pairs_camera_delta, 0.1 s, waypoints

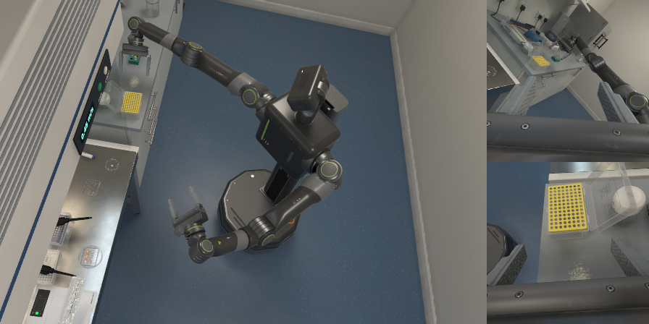R -510 -425 1809, -13 96 26, -99 -10 -13, 110. L -217 120 1348, -39 -81 43, 83 -51 -23, 80. Camera 2479, 17 -47 -87

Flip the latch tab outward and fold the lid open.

done
